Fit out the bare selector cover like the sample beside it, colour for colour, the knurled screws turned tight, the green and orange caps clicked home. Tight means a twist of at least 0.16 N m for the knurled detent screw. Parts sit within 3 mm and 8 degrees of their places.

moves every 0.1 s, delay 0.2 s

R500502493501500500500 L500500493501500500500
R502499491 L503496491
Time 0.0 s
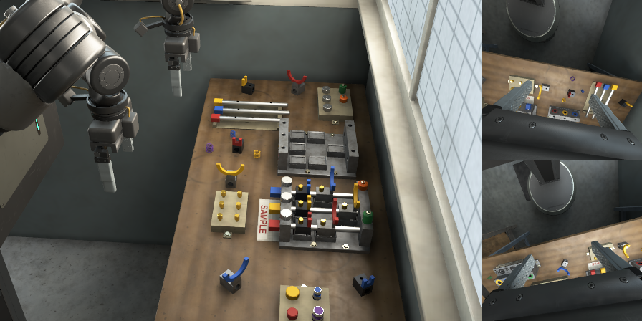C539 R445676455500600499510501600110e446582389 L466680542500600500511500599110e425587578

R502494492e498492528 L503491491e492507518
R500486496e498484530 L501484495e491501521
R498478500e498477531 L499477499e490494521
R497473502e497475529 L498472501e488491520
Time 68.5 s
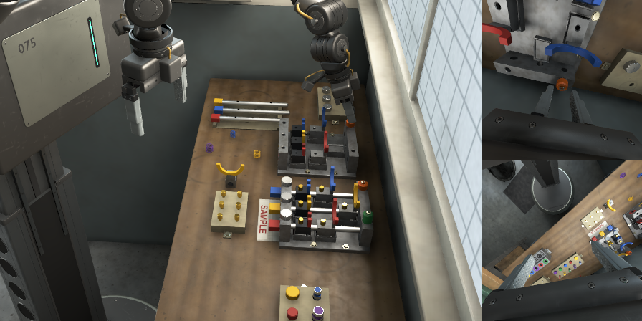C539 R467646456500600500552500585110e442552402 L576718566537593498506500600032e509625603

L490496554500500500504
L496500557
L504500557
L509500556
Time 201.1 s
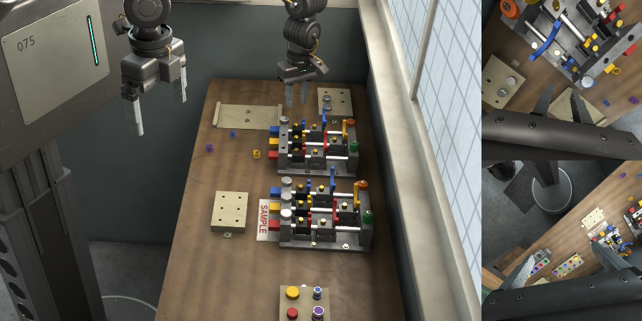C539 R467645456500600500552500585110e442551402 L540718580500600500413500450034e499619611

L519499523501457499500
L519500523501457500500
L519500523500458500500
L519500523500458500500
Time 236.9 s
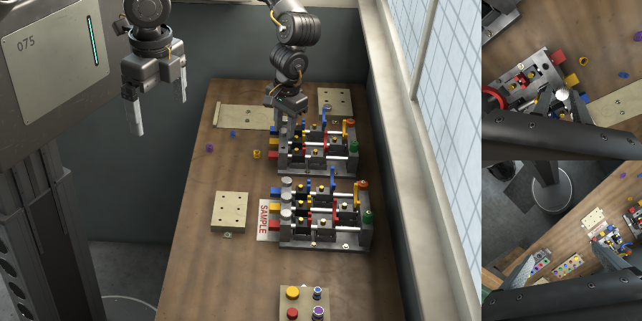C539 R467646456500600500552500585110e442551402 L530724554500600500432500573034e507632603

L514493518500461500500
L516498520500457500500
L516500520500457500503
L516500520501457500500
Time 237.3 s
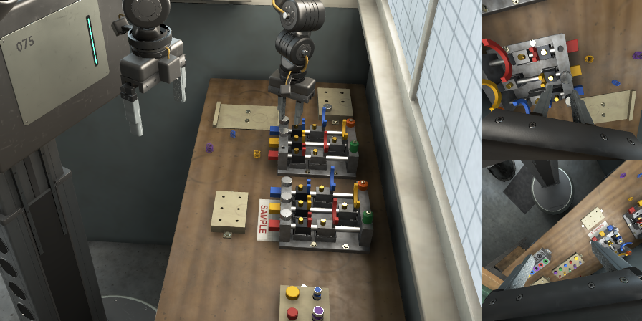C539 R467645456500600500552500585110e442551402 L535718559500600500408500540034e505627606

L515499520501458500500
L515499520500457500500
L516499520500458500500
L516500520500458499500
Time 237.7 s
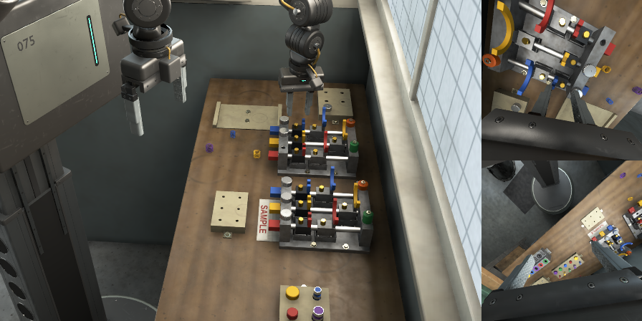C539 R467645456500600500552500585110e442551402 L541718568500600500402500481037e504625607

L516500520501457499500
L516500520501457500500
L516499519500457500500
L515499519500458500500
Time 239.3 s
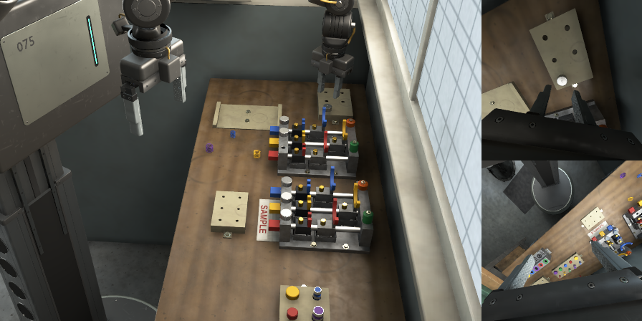C539 R467645456500600500552500585110e442551402 L565725600500600500581500441040e509632601

hold
L499499499500500499500
hold
hold
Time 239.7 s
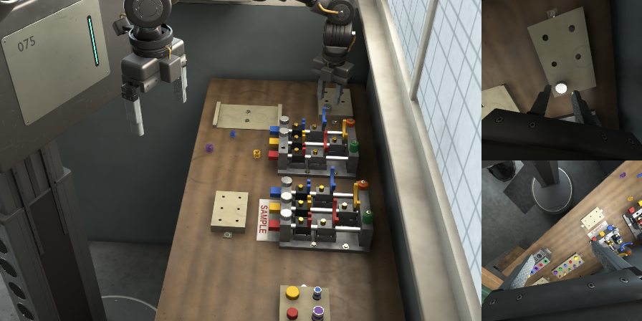C539 R467645456500600500552500585110e442551402 L565730601500600501583501445040e511636599

L500509500500500500496
L499518500
L499519500
L500512500
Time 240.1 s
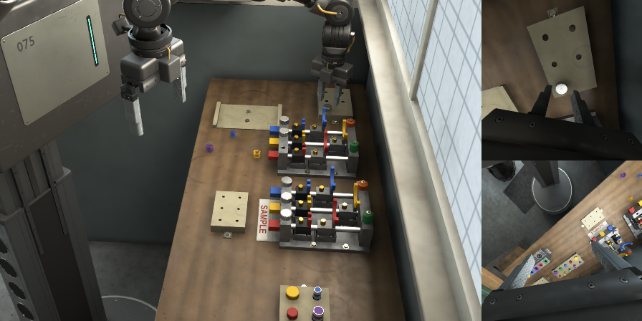C539 R467645456500600500552500585110e442551402 L565732601500600500583500445036e510636599

L500506499
L499502499500500500463
L499500500
hold
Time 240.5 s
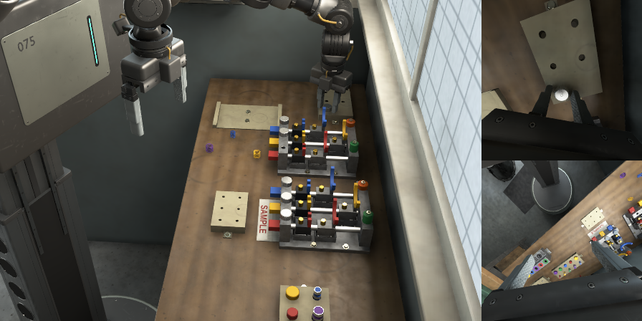C539 R467645456500600500552500585110e442551402 L565737600500600500583500445030e511640597

hold
L500498500
L500487500
L500473499
L496460495500496500500
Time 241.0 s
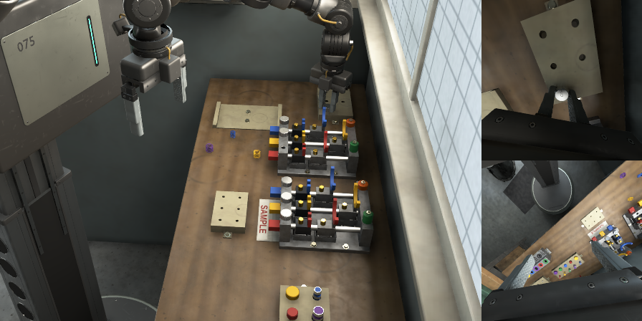C539 R467646456500600500552500585110e442551402 L565737600500600500583500445024e511640597

L492454488500492500500
L485458476500483500500
L478467466499475501500
L473482458499470501500
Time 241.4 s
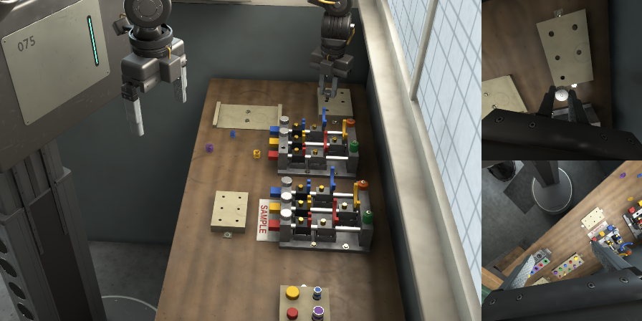C539 R467645456500600500552500585110e442551402 L564721597501600501587500451024e508632602

L471493455500467501500
L471499453500466501500
L470500452500465500500
L470500452500465500500
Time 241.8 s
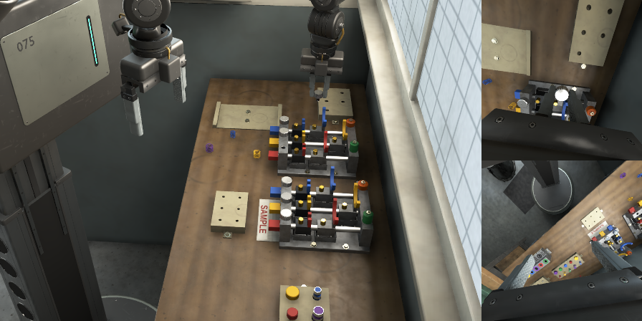C539 R467645456500600500552500585110e442551402 L555714583500600501599500485024e504625607

L469500452500465500500
L470500452499465501500
L470501453499466501500e513512485
L471502453500465501500e518509480
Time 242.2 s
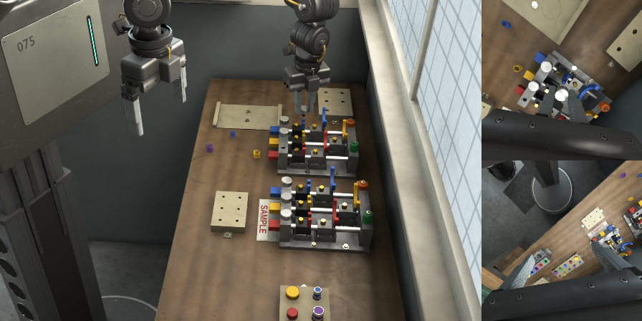C539 R467645456500600500552500585110e442551402 L542714561501600501592499539024e505628605

L473504456500467500500e519509477
L479512468500476500500e515510480
L487519481500485500500e510508486
L495515493
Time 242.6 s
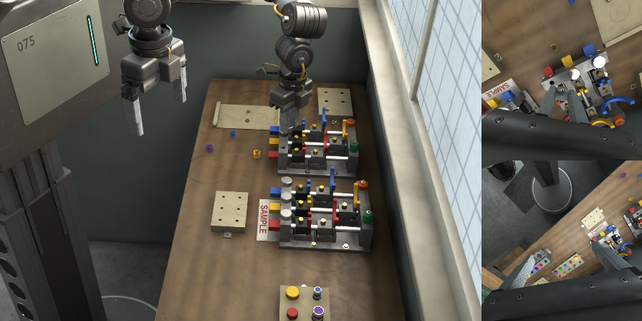C539 R467645456500600500552500585110e442551402 L531716543500600500566500576024e512632598

L499506498
hold
hold
hold
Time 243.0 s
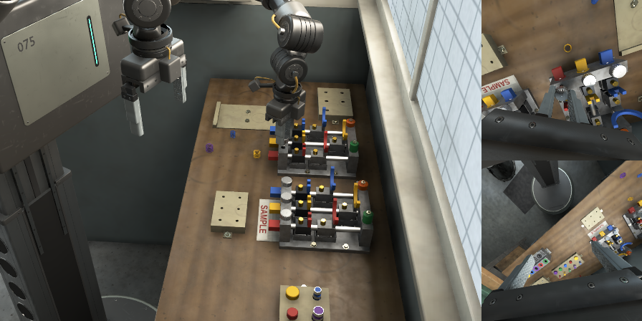C539 R467645456500600500552500585110e442551402 L529721540500600500559500581024e515635595

L500504500
L500508500500499500500
L500510500e502499497
L500508500500504500500
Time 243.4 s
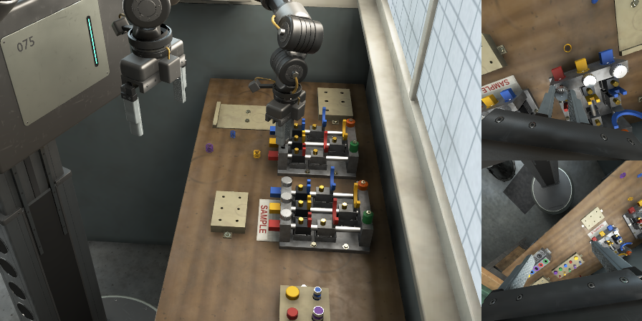C539 R467645456500600500552500585110e442551402 L529722540500600500559500581024e515635595

L500504500500524500500
L499501500500545500500
L500501500500558500500
L500501500500561500500
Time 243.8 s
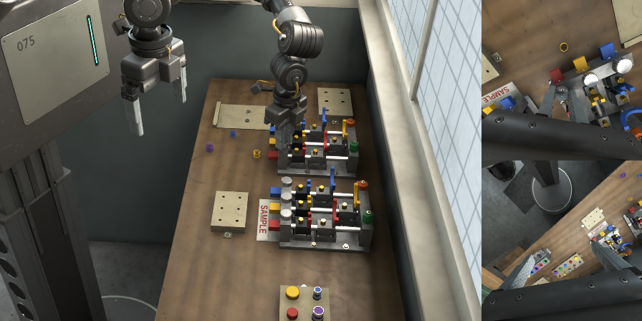C539 R467645456500600500552500585110e442551402 L530724540500600500574500568024e515635594

L500501500500561500500
L500501500500562501500
L500501500500561501500
L500501500499560501500e501496500
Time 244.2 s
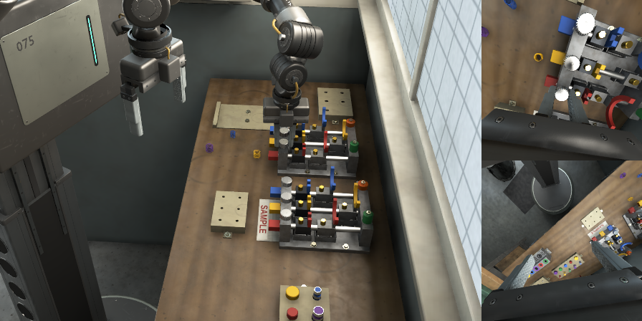C539 R466645456500600500552500585110e442551402 L529724540500600500599500490024e515635594

L500501500499561501500
L500501500500561501500
L500501500500561500500
L500501500500562500500
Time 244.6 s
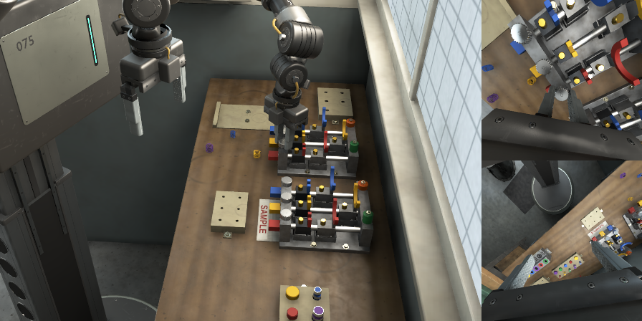C539 R466645456500600500552500585110e442551402 L529725540500600500558500419024e515634594

L500501500500561500500
L500501500499561501500
L500501500499561501500
L500501500500561500500e502496499
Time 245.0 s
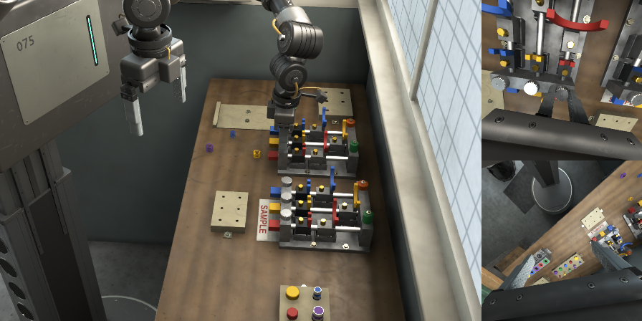C539 R467645456500600500552500585110e442551402 L529725540500600500477500403024e515634594

L500501499499561500500
L500501499499561501500
L500501499499562500500
L500501499499562500500
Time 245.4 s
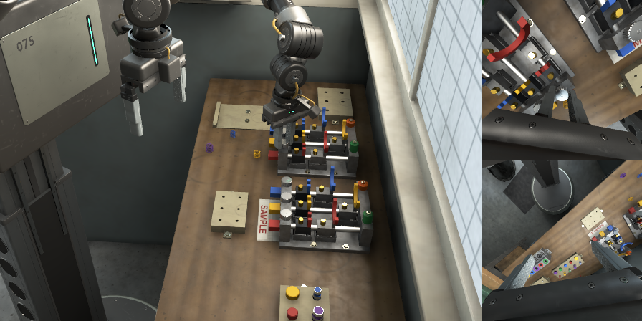C539 R467646456500600500552500585110e442551402 L529725540500600500412500452024e516633593

L500501499499562501500
L500501499500562501500
L500501499500561501500
L500501499500557501500
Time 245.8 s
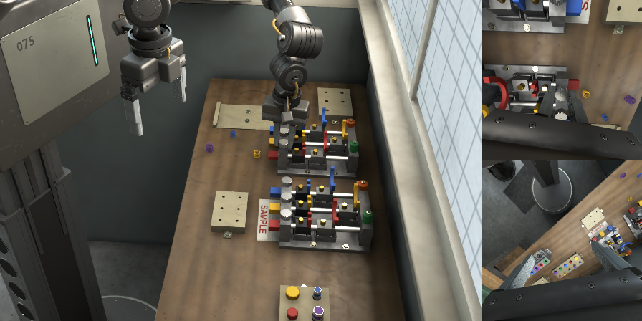C539 R467645456500600500552500585110e442551402 L529725540500600500407500536024e516633593

L500501499500537501500
L500501500500516501500
hold
hold
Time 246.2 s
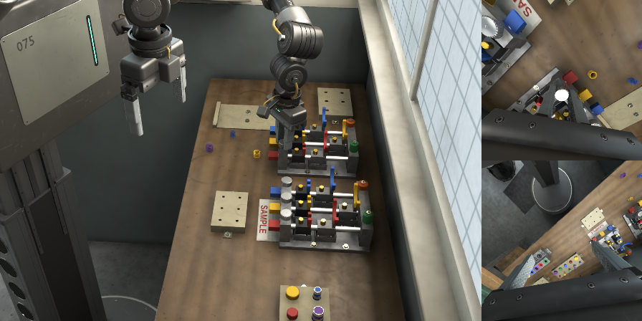C539 R467645456500600500552500585110e442551402 L530725540500600500447500585024e516633593

L500501500500499500500
hold
hold
L500501499500499500510
L500501499500499500508
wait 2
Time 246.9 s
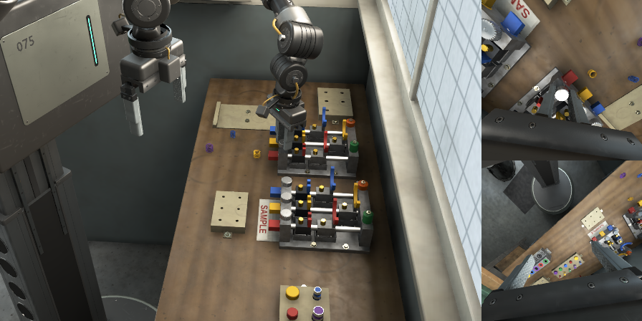C539 R467645456500600500552500585110e442551402 L530725540500600500448500585024e516633593

L500500500500487500500
L499499500500463500500
L499499500500444500500e501497499
L500499500501438500500
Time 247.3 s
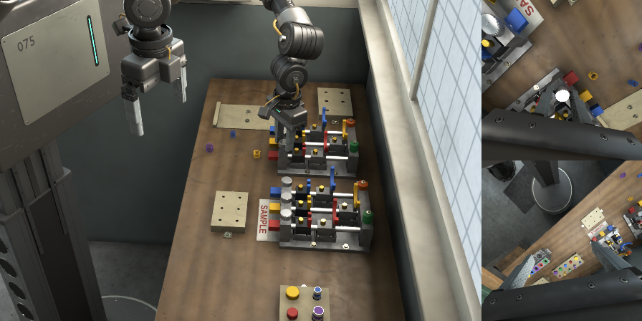C539 R467645456500600500552500585110e442551402 L530725540500600500437500578032e516633593

L500499500501436500500
L500500500501436500500
L500500500500436499500
L500500500500436499500
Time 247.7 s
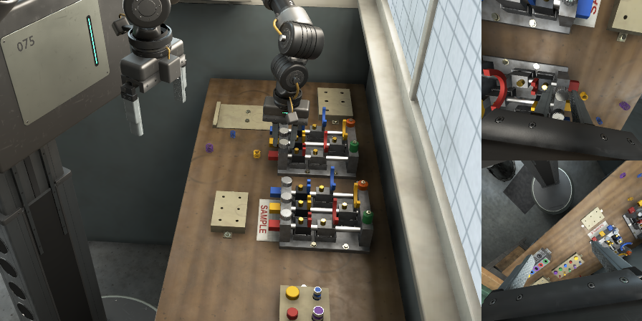C539 R467645456500600500552500585110e442551402 L529725540499600500400499503032e516633593

L499500500500436499500
L499500500501436500500
L500499499501436500500
L500499499501436500500
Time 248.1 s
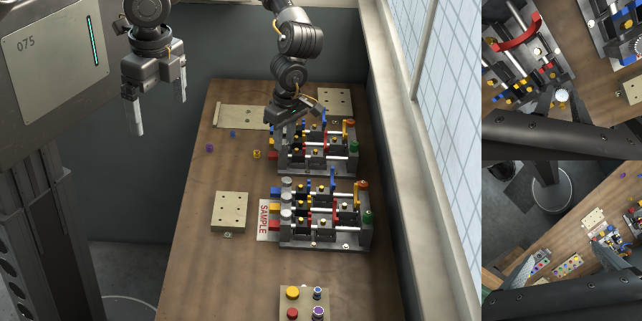C539 R467645456500600500552500585110e442551402 L530725540500600500426500432032e516634594

L500500500500436500500e500498500
L500500500500437500500
L500499500501437499500
L499500500501437500500
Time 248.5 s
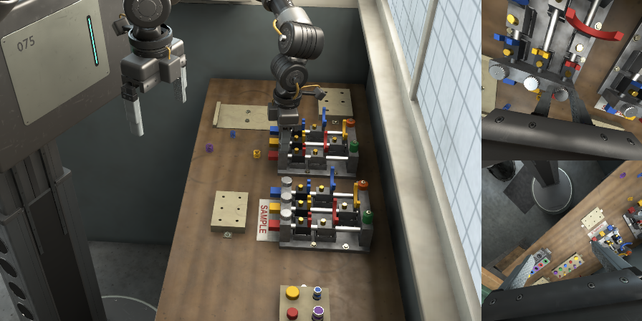C539 R467645456500600500552500585110e442551402 L530725540500600500518500402032e516634594

L499500500501436500500
L500500500500436500500
L500499499501436499500
L500499500501435500500
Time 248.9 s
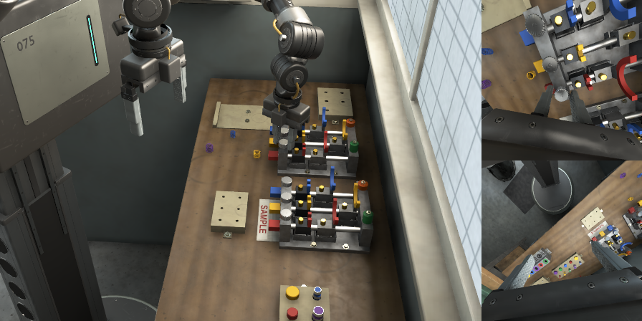C539 R467645456500600500552500585110e442551402 L530725540500600500587501451032e515635594

L500499499500436500500e501498499
L499500500500436500500
L499500500501437499500
L499500500501437500500
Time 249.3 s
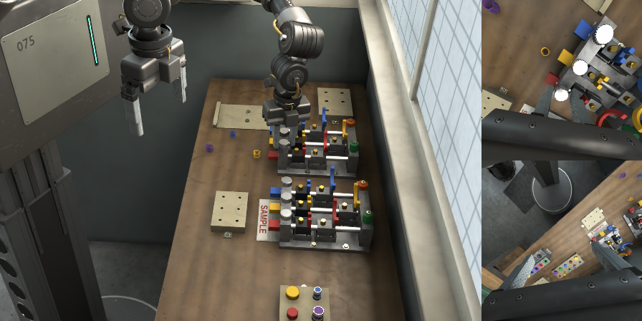C539 R467646456500600500552500585110e442551402 L530725540500600500592500538032e515635594

L500500499500436500500
L500500500500436500500
L500500500501449500467
L500499500501473500500
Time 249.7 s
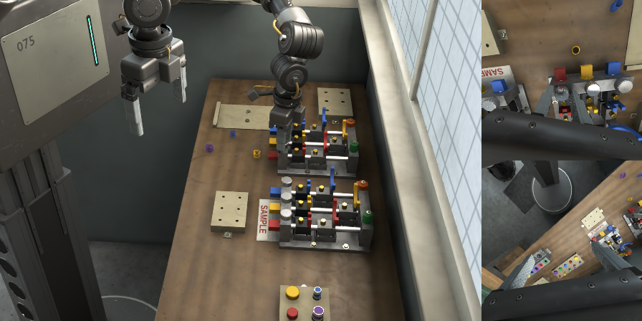C539 R467645456500600500552500585110e442551402 L530725540500600500540500592032e515636594

hold
hold
L500499500500513500500
L500500500499535500500
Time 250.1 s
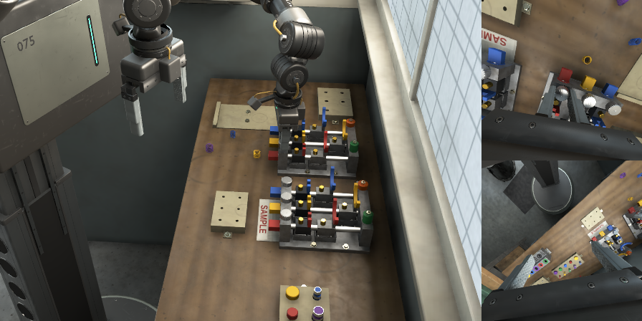C539 R467645456500600500552500585110e442551402 L530725540499600501494499600024e515636594

L500500500499552500500
L500500500499558500500e501496500
L500500500499559500500
L500500500499559500500
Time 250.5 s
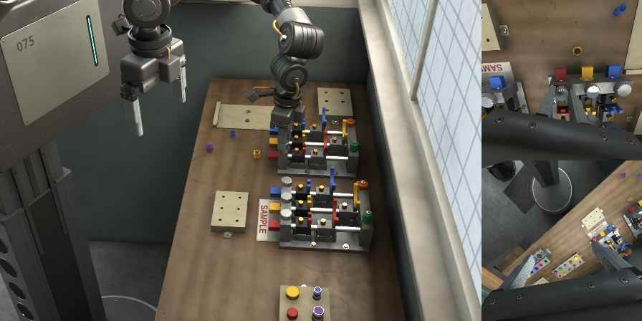C539 R467645456500600500552500585110e442551402 L530725540500600500534500594024e515636594

L500500500499560501500
L500500500500559501500
L500500500500560500500
L500500500500560500500
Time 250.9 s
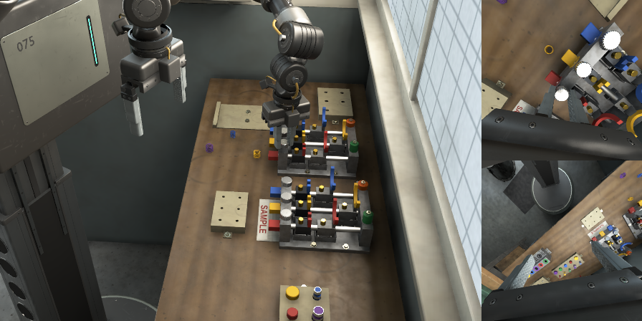C539 R467645456500600500552500585110e442551402 L529725540500600500596500529024e515635594

L500500500500559501500
L500500500499559501500
L500500500499559501500e501496500
L500500500500559500500
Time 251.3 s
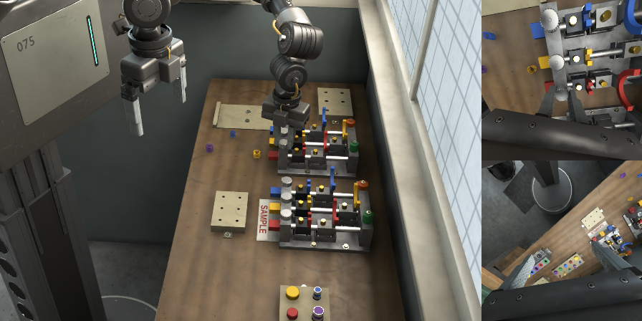C539 R467645456500600500552500585110e442551402 L529725540500600500586500449024e515635594

L500500500500559500500
L500500500500559500500
L500500500499560500500
L500500500499559500500
